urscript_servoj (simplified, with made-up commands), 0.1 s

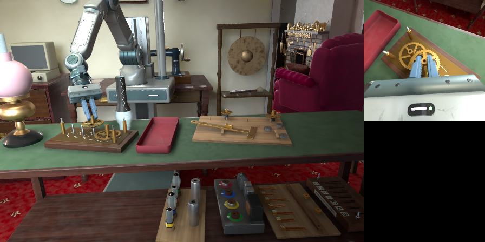R joints 3 40 -7 101 82 31 66, 700 7 100, 55 38 -74, 58 -82 1, 12. Torso joints 495. Base. Camera 1589 400 398, -94 -8 -33, -7 100 -3
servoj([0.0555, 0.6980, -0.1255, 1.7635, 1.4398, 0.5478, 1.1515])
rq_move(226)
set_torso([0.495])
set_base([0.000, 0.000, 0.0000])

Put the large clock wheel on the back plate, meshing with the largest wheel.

servoj([0.0677, 0.7160, -0.1138, 1.7627, 1.4641, 0.5513, 1.1230])
rq_move(254)
set_base([0.000, 0.000, 0.0001])
